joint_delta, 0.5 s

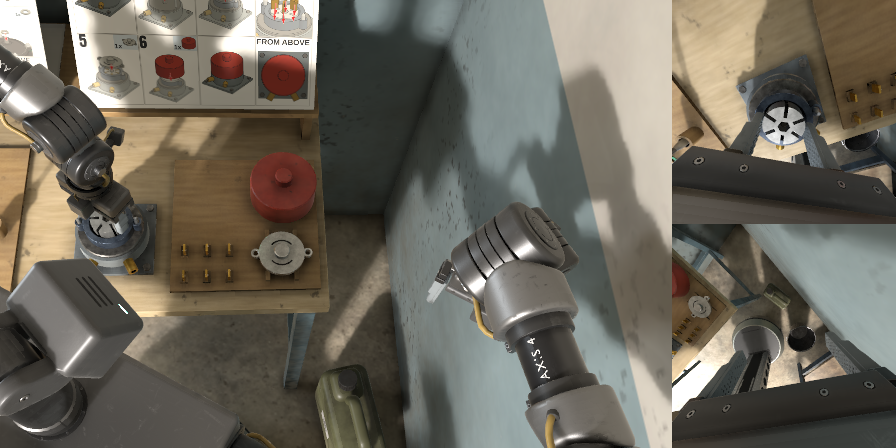R joints -16 140 35 117 -72 46 147, 402 -374 341, 0 0 -100, 0 -100 0, 110. L joints 117 31 -122 141 -62 2 8, 368 226 90, 0 0 -100, -10 -100 0, 55. Torso joints 651. Camera 18 -257 1210, 43 11 -90, 44 -89 10

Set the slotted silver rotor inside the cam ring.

L487499497497500487492515
